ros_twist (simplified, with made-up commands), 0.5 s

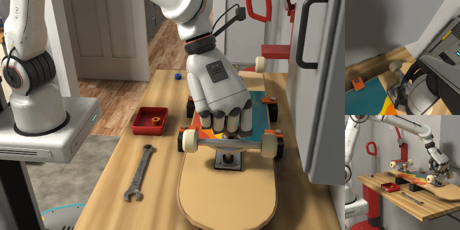R 645 -195 130, 5 29 -96, 49 -84 -23, 3, tips 26 49 155, 26 82 157, 9 64 89, -14 61 79, -32 59 72. Base. Camera 647 -903 573, -16 85 -50, 99 16 -4

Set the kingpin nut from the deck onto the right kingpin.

twist: {linear: {x: 0.000, y: 0.000, z: 0.000}, angular: {x: 0.00, y: 0.00, z: 0.00}}
gripper: {position: 0.013}
thumb: {thumb_x: -0.001, thumb_y: -0.011, thumb_z: 0.000}
index: {index_x: -0.002, index_y: 0.017, index_z: 0.000}
middle: {middle_x: 0.000, middle_y: -0.003, middle_z: 0.019}
ring: {ring_x: 0.001, ring_y: -0.005, ring_z: 0.011}
little: {little_x: 0.000, little_y: -0.004, little_z: 0.008}
cmd_vel: {linear: {x: 0.000, y: 0.000}, angular: {z: 0.000}}
